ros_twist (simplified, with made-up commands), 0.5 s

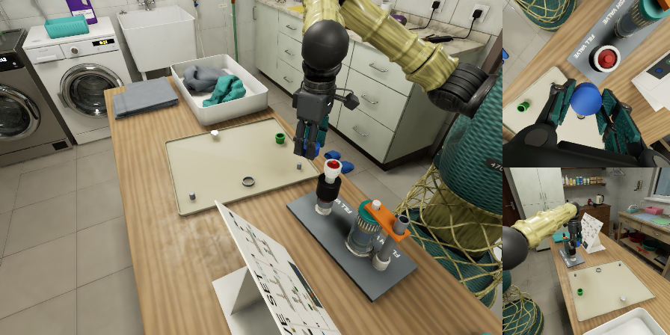R 677 -301 204, 0 0 -100, 95 32 0, 46. Camera 1102 39 612, -43 -60 -67, -79 61 -3

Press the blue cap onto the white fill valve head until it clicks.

twist: {linear: {x: 0.003, y: 0.089, z: 0.046}, angular: {x: 0.00, y: 0.00, z: 0.36}}
gripper: {position: 0.037}
